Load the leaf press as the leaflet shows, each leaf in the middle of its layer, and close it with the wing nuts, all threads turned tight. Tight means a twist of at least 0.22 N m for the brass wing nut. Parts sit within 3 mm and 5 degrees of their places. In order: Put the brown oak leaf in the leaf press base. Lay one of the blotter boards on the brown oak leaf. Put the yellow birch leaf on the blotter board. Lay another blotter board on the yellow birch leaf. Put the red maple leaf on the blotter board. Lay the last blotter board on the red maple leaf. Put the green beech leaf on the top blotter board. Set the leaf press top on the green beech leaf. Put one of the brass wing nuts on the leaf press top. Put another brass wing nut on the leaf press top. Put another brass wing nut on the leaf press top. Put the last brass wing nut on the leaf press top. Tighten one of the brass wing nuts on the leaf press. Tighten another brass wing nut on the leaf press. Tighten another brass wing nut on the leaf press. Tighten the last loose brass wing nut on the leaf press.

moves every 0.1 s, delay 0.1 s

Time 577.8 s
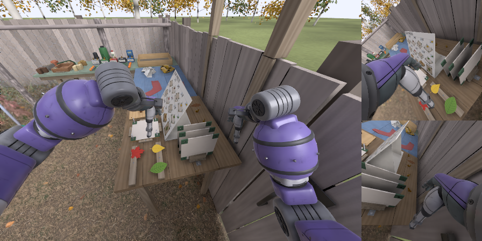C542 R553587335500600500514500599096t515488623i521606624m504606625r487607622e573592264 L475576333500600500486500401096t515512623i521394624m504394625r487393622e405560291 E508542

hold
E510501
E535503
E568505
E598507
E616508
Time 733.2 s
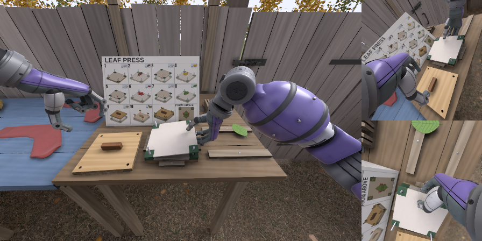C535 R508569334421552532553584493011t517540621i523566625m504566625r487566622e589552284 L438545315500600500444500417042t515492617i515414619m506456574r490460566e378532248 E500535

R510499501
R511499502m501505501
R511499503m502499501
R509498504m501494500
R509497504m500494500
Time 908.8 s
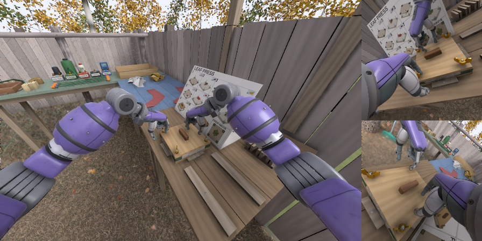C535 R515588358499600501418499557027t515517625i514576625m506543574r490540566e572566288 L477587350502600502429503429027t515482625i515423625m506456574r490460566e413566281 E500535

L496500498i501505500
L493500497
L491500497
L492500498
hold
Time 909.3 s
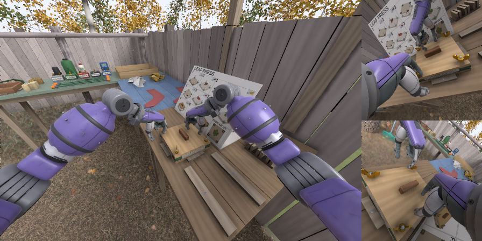C535 R515588358499600501418499557027t515517625i514576625m506543574r490540566e572566288 L475587349502600502429503429027t515482625i516424625m506456574r490460566e411566279 E500535

L497500501
hold
Li499503500
Rt500499500
L498500501
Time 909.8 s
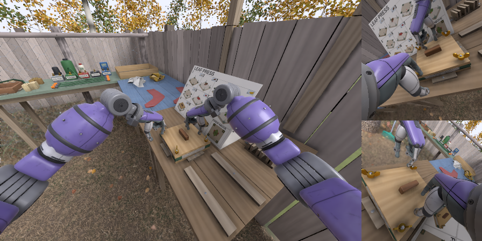C535 R515588358499600501418499557027t515517625i514576625m506543574r490540566e572566288 L474587349502600502429503429026t515482625i515425626m506456574r490460566e410566279 E500535

L494500503i499502499
L492500505
L493500506i499501500
L495500505i499500500
Li499499500
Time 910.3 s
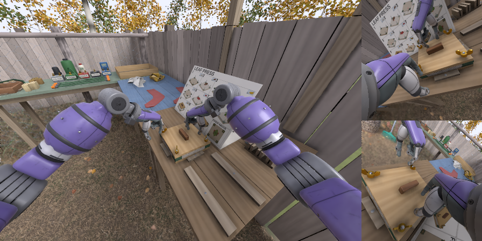C535 R515588359499600501418499557027t515517624i514576625m506543574r490540566e572566288 L471587351502600502429503430025t515482625i515427625m506456574r490460566e409565279 E500535

Li499498500
hold
Li499497500
L501500503i499497500
L502500506i499497500
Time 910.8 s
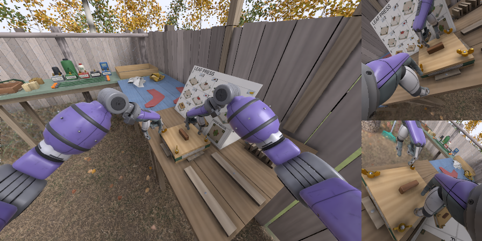C535 R515588359499600501418499557027t515517624i514576625m506543574r490540566e572566288 L471587351502600502429503429026t515482625i515426625m506456574r490460566e409565279 E500535

L502500508i499496500
L502500508i499495500
L501501506i499494500
L501501504i498492501
Li498491501
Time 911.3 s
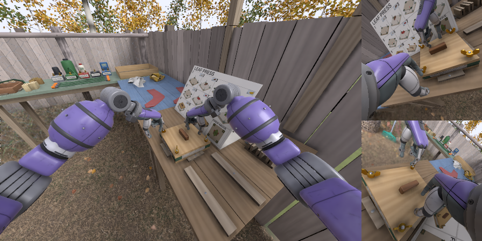C535 R515588359499600501418499557027t515517624i514576625m506543574r490540566e572566288 L471587354502600502429503430024t515482625i516429625m506456574r490460566e411565281 E500535

Li498490501
Li498489501
L500501503i497488501
L499501505i497488500
L500501506i498489500
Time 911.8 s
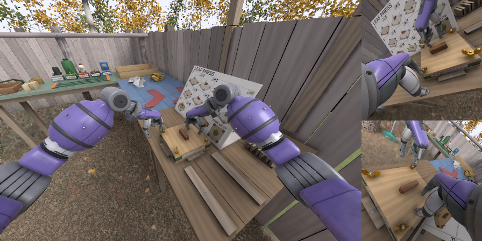C535 R515588359499600501418499557027t515517624i514576625m506543574r490540566e572566288 L471587354502600503429503429026t515482625i515424626m506456574r490460566e411565281 E500535

L502501507i499492499
L504501506
Li500498500
Rt500500499 Li501499500
Rt499500500 Li501501500
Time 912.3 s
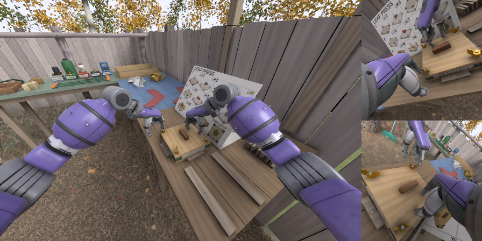C535 R515588358499600501418499557027t515517624i514576625m506543574r490540566e572566288 L471587356502600502429503429030t515482625i513417625m506456574r490460566e413564282 E500535

Rt499500500i501500500 Li501502500
Rt500500501 L502500501i502503500
L502499502i502504500
L500499502
L498498497i501503500
L496494494i501502500
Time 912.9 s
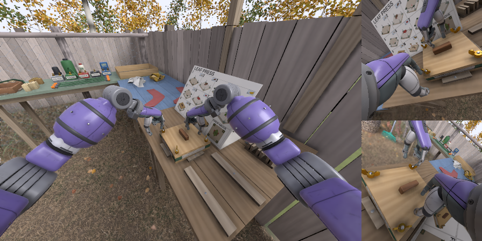C535 R515588358499600501418499557027t515517625i515576625m506543574r490540566e572566288 L471587357502600502430503429028t515483625i515422625m506456574r490460566e413564282 E500535

L497488496
L501483500
Rt500500499 L509483501i499500500
L514486501
L517493501
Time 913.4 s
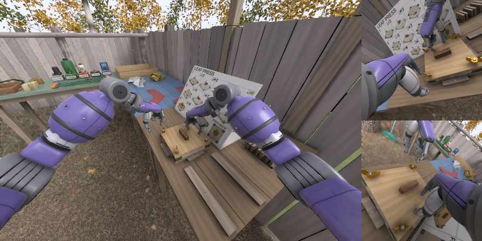C535 R515588358500600501418499557027t515517624i515576625m506543574r490540566e572566288 L473580356502600502429503429027t515482625i515424625m506456574r490460566e413561283 E500535

L515498501
L508500501
Ri499501500
L500501500
hold
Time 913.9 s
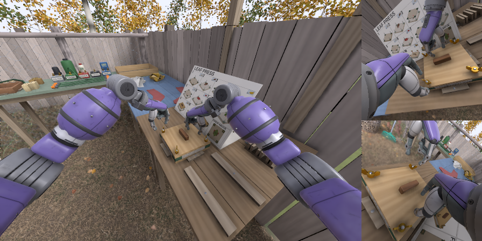C535 R515588358499600501418499557027t515517624i515576625m506543574r490540566e572566288 L478579356502600502429503429027t515482625i515424625m506456574r490460566e417560286 E500535

Rt500500501
hold
L501501497
L503502490e494501496
L505506486
L504513489
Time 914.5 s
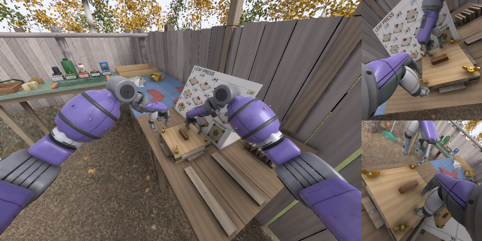C535 R515588358499600501418499557027t515518625i515577625m506543574r490540566e572566288 L478579353502600503429503429027t515482625i515424625m506456574r490460566e416561285 E500535

L503518494
L501517498
L499513499
L496507498
L494502498
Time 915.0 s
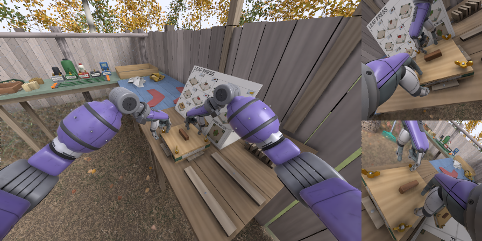C535 R515588358499600501418499557027t515518625i515577625m506543574r490540566e572566288 L479587351502600502429503429027t515482625i515424625m506456574r490460566e414565282 E500535

L493500497
L493500497
hold
L499500500
Rt499500499
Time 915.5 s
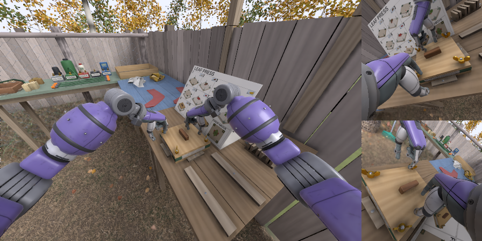C535 R515588359499600501418499557027t515518625i515577625m506543574r490540566e572566288 L476587349502600502429503429027t515482625i515424625m506456574r490460566e411566280 E500535

hold
L499500500
L495500499
Ri501500500 L492500498
Ri501499500 L490500500
Rt500499501 L491501502i500503500
Li500504500
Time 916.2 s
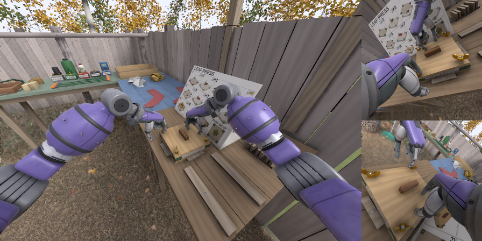C535 R515588359499600501418499557027t515518624i515577625m506543574r490540566e572566288 L474587349502600502429503429028t515482625i515421625m506456574r490460566e410565279 E500535

Li500504500
Li500504500
Li500504500
L497500501
Rt501499500 L495500504
